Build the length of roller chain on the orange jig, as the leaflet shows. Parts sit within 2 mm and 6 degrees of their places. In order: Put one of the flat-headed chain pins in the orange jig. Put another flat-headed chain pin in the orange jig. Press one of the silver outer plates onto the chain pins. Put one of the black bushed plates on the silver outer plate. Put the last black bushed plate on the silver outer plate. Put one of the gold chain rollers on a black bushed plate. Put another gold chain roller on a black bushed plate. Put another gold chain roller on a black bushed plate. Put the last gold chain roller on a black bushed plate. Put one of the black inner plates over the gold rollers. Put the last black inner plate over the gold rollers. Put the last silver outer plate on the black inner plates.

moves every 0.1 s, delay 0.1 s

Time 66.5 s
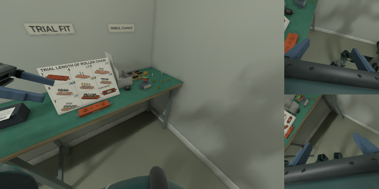C536 R600540259481567571595530497110e613563174 L429539309573558536551489414110e372568249 E508536

hold
R500497500 L500497500
R500490500e501490500 L500490500e500490500
R500482500e500482500 L500482500e500482500
R500477500e500477500 L500477500e500477500
R500477500e500477500 L500477500e500477500
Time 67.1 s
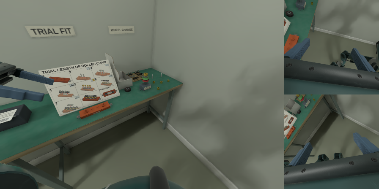C536 R600539259481567571595530497110e613564175 L429538309573557536551489414110e371569249 E508536

R500480500e498479499 L500480500e501480499
R500488500e497487498 L500488500e501487499
L500496500
hold
hold
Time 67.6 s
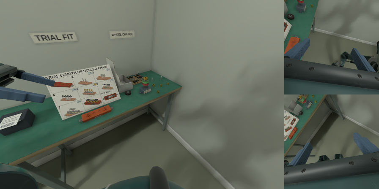C536 R600540259481567571595530497110e612563174 L429539309573558536551489414110e372568249 E508536

R500499500
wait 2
L501500501
L502500502
L503500503500500499500e501501504
L504500504e502502506
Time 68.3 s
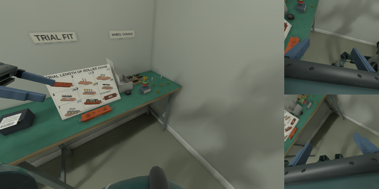C536 R600540259481567571595530497110e613563174 L429539310573558536551489414110e371568249 E508536

L505500506499501498500e502501508
L507499507e501499508
L509499509499501498500e501499510
L510499510499501498500e502499511
L511500511499501498500e502499512
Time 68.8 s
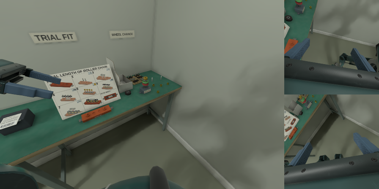C536 R600540259481567571595530497110e613563174 L432538313575556534549487414110e372568253 E508536

L513500512499501498500e503499514
L514500512499501498500e503498514
L515499513e503496514
L516499513499501499500e503495515
L518500514e503494516
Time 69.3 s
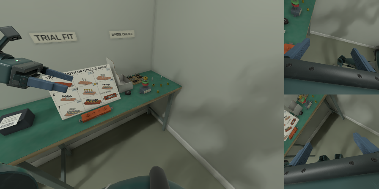C536 R600540259481567571595530497110e613563174 L439539319578554532547483413110e373567260 E508536

L518500515499501499500e503494516
L518500514499500500500e504491517
L519500514499500501500e504490517
L519501514499500501500e504488516
L518502514499500501500e504489515
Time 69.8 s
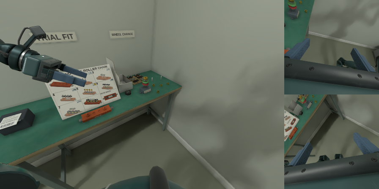C536 R600539259481567571595530497110e613563174 L449538327578555529546482413110e375562269 E508536

L517503515499499502500e503487513
L516504514499498503500e502485511
L514504514500498503500e502484510
L513504514500497503500e501484508
L511504515500497504500e502483509
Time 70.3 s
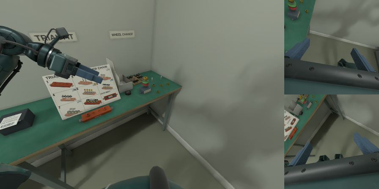C536 R600540259482567571595530497110e612563174 L458540335575559530548482414110e377555276 E508536

L509505514500497504500e502484508
L507506514501496504500e501483505
L504506514501495504500e501484504
L502505514501495504500e501482503
L500505514501496504500e500484502
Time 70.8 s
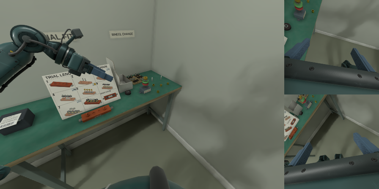C536 R600539259481567571595530497110e613562174 L463542343567565536556487418110e378544280 E508536

Re499499499 L498505513501496504500e500484501
L496506512501495504500e500486499
L496504512501495504500e500486499
L495504511502495504500e500488499
L493504511502495503500e500489498
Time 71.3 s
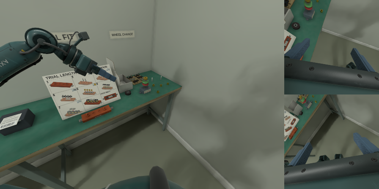C536 R600540259481567571595530497110e612563174 L462545350560568542562492422110e378538281 E508536

L493503510501495503500e499489497
L492502509501496503500e500490498
L494502507501497502500e500492498
L494502506501497502500e499493497
L494501505501497501500e499495497
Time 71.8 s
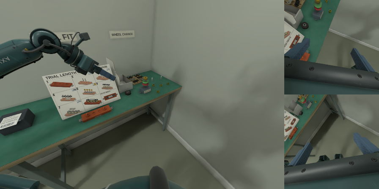C536 R600540259481567571595530497110e612563174 L458546355553570548569498427110e378533279 E508536

L496501504501498501500e499497498
L497501503e500497499
L498500502500499501500
hold
L500500500
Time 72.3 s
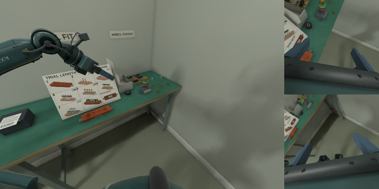C536 R600539259481567571595530497110e613563174 L456547357550571550571500430110e378531279 E508536

hold
hold
R502501510500499500496
R504502522501498499488
R505504535501496498500
R505507544502495497490e520486522
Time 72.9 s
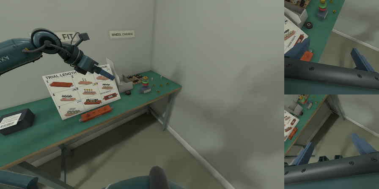C536 R601540265480567571596529499098e615561176 L456547357549571551571500430110e378531279 E508536

R504511548502494496500
R503514548502494496492
R501518546501494496500
R498522545501494495491
R495526543501494495500
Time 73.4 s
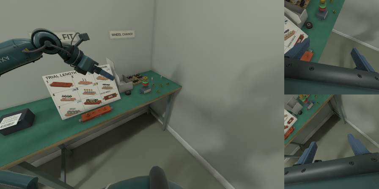C536 R602548290476567570597523511078e625552187 L456547357549571550571500430110e378531279 E508536

R493529540501493495492
R491531537501493494500
R490534535501492494492
R487536531501492494500
R484538528501491494491
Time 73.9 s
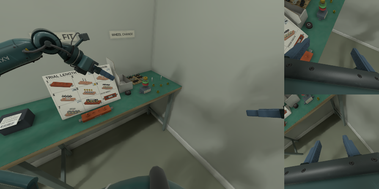C536 R597564310473569567596513525057e631545201 L456547357549571550571500430110e378531279 E508536

R482540524502490494500
R481541521502490495492
R479542516501490495500
R478541513501489495496
R481534508501490496500
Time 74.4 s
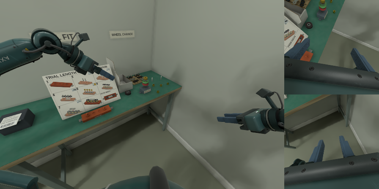C536 R587586321468570564591503542037e635542215 L456547357549571551571500430110e378531279 E508536

R486524504501493497500
R493512501
R497504500500499500500
hold
hold
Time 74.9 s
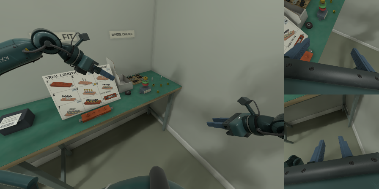C536 R581595323465571561587500550036e635543223 L456547357549571550571500430110e378531279 E508536

E498500
E481503
E452508
E418514
E394518
E388519
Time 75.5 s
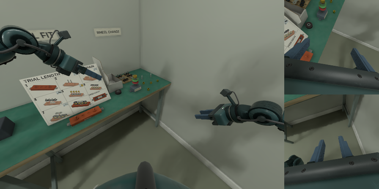C538 R565594335455571555578500563036e634542244 L436546348541571558581500442110e371530259 E499538

E402517
E434511
hold
hold
hold
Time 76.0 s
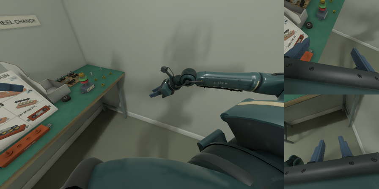C542 R511592353436571530542500591036e613540303 L389545308511571570599500484110e370528199 E472542

hold
hold
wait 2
B502499504
B507497512
B513495523
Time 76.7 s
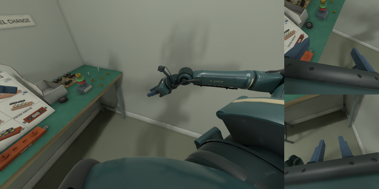C542 R509592354435571529540500591036e612540304 L388544307510571570599500486110e371528198 E471542

B519492534
B525490544
B530488552
B534487560
B538486567
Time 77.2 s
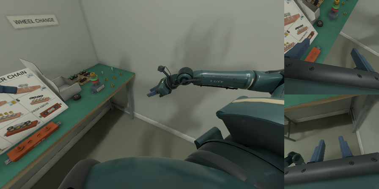C542 R509592354435571529540500591036e613540300 L388545307510571570599500486110e370528198 E471542

B541485573
B544484577
B545483580
B546483581
B546484581
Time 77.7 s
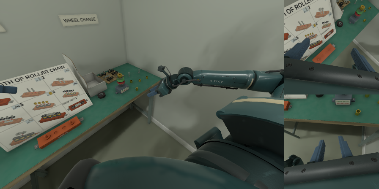C542 R509592354435571528540500592036e614540298 L388545307510571570599500486110e370528199 E471542

B546484580
B544484578
B542485573
B538486567
B534487561
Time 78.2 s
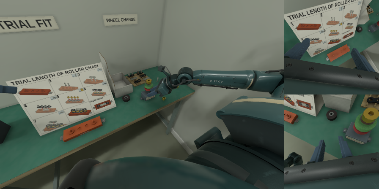C542 R509592354435571528540500592036e614540299 L388545307510571570599500486110e370528198 E471542

B530488554
B525490545
B520492535
B514494525
B508497514
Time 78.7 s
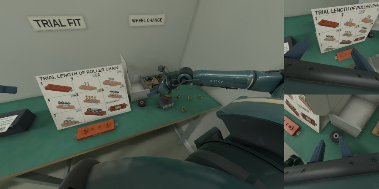C542 R509592354435571528540500592036e612540302 L388545307510571570599500486110e371528197 E471542

B504498506
B510493507
B521486515
B528481520
B525483518
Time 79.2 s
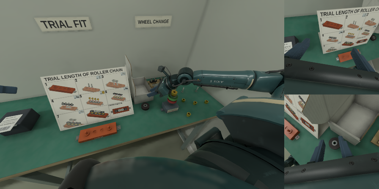C542 R509592354435570529540500591036e612540302 L388544307510571570599500486110e370528197 E471542

B514491510
hold
hold
hold
hold
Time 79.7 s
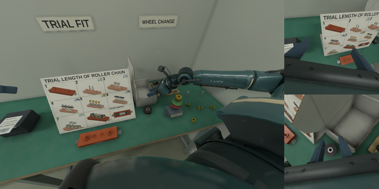C542 R509592354435571529540500592036e612540305 L388545307510571570599500486110e371528198 E471542

hold
hold
R512492504500505500497
R526485509500510500500
R539483514500514500500
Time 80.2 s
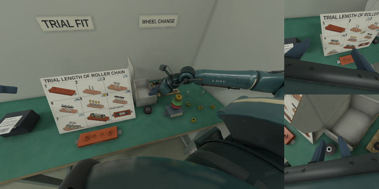C542 R514589355437571533547500588033e614540300 L388545307510571570599500486110e371528197 E471542

R547485517500516500500
R552490519500517500500
R554496518500517500500
R555499518500517500500e510501471
R555500519500517500500e508502475
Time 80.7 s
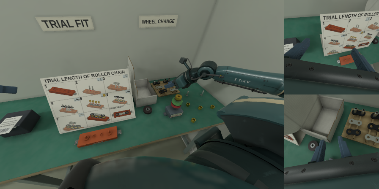C542 R538585364449571549569500572033e621539287 L388545307510571570599500486110e371528197 E471542

R555500519500516500500e506502478
R554501518501516500500e505501481
R554505517501517500500e503501484 Le499501500
R553511517500517500500e503500488
R548521516500516500500e502499495 Le500498498
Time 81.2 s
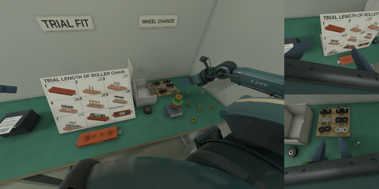C542 R567586375465570563588500548033e624541275 L388545307510571570599500486110e371530198 E471542

R542533513500514499500
R534540511500511499500
R526543508500509500500
R519537506500507500500
R513527503500505499500
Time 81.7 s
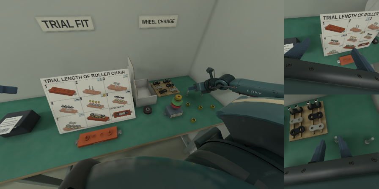C542 R586607381480570568596501527033e623540278 L388545307510571570599500486110e371529197 E471542

R507514502500503499500
hold
hold
hold
hold
R495505506500500501500
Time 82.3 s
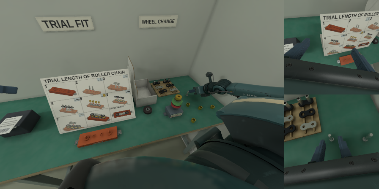C542 R588610382483570569597500525033e623540279 L388545307510571570599500486110e371529197 E471542

R492510512
R492515516500500501500
R494517515
R496514511
R498511507
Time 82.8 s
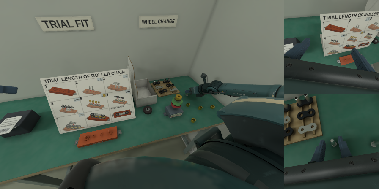C542 R585617388482570569597501525033e620541288 L388545307510571570599500486110e371529197 E471542

R500510503
R500509501
hold
R500501500
R500500500
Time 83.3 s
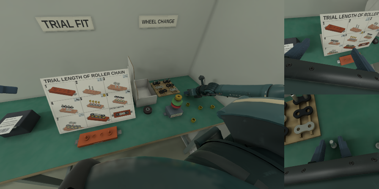C542 R585621389482570569597501525033e619542292 L388545307510571570599500486110e371529197 E471542

R500500500500500500467
hold
hold
hold
hold
hold
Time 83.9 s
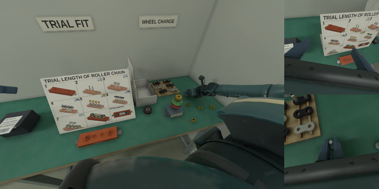C542 R584621390482570569597501525010e619542292 L388545307510571570599500486110e371529197 E471542

hold
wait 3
R500485500
R500469500
R499455499e508501478
R497448498
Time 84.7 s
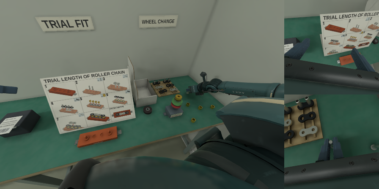C542 R585612389482570569597501525010e620541289 L388545307510571570599500486110e371529197 E471542

R491444496500497501500
R486445493500495500500
R482446491500493500500
R480447491500493500500e501504495
R480447490500493501500
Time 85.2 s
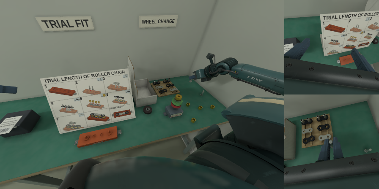C542 R578583386477570567595501532010e623541280 L388545307510571570599500486110e371529197 E471542

R479447490500493501500
R479448489500493500500
R476450489500493500500
R468460484500491500500
R458472479500488500500e495501514
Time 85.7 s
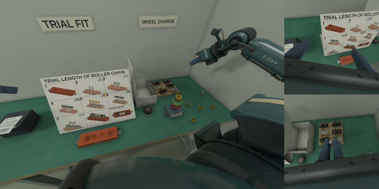C542 R567555380468570564590501544010e622542282 L388545307510571570599500486110e371529197 E471542

R452485475500487500500
R448495474500487501500
R446500474500487501500
R446500474500487500500
R446500475500487500500
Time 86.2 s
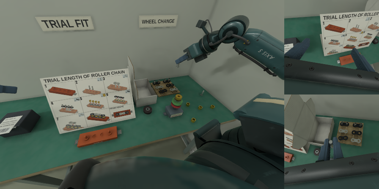C542 R540550366454570555577501564010e620540289 L388544307510571570599500486110e371529197 E471542

R445500477500487500500
R445499477500486500500
R445500477500486500500
R446500476500487501500
R446499475500487501500e475489531
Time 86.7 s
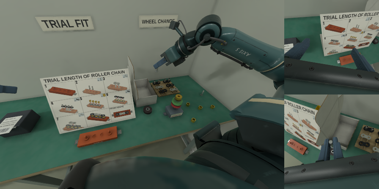C542 R511550352443570542559500581010e612537304 L388544307510571570599500486110e371529197 E471542

R447499474500487500500
R448499472500487500500
R449500471500488500500
R450500470500488501500
R450500469500488501500e459487525
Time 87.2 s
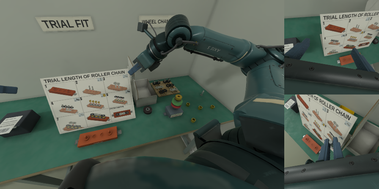C542 R484550337435570528539500592010e595531321 L388545307510571570599500486110e371529197 E471542

R450500468500487500500e456489524
R451502467500487500500e454491521
R454508467500487501500
R460520470501488501500
R467534473500490500500
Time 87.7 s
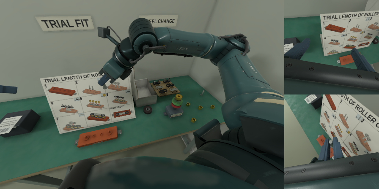C542 R459552320430570512517500599010e572526333 L388545307510571570599500486110e371529197 E471542

R474544478500491500500
R478549482500492500500e476521506
R479551485500493500500
R479552486500493500500
R479552487500492500500
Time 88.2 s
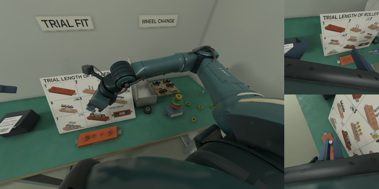C542 R445576309429570501501500600010e556536337 L388544307510571570599500486110e371528197 E471542

R479552488500492500500
R482552489501493500500e479529497
R486551491501495500500e484527496
R493543496e490524495
R498532499
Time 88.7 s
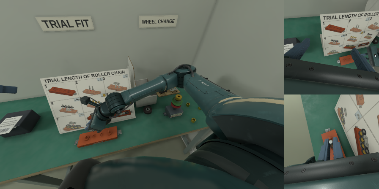C542 R436604303429570492489500599010e544553337 L388545307510571570599500486110e371529197 E471542

R500517500500500500500
hold
hold
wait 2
R501505498499500500500
R501510496
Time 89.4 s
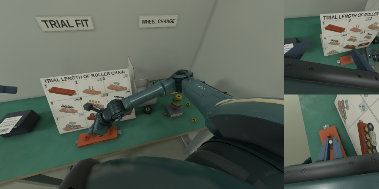C542 R435610302429570492489500599010e543558335 L388545307510571570599500486110e371529197 E471542

R501512497
R500510499
R500509500
R500508500
hold
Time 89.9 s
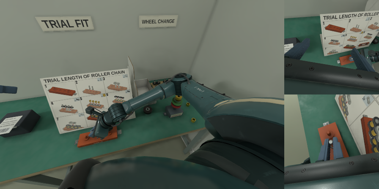C542 R435615301429570491489501599010e544562334 L388545307510571570599500486110e371529197 E471542

R500501500
hold
hold
R500500500500500500510
R500500500500500500507
hold
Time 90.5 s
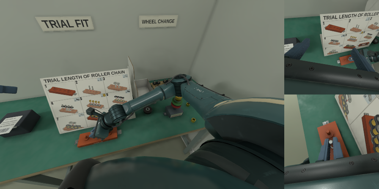C542 R435616301429570492489501599010e544563334 L388545307510571570599500486110e371529197 E471542

hold
R500492500
R500478500e499483505
R503463502500501500508
R509453505499503500500
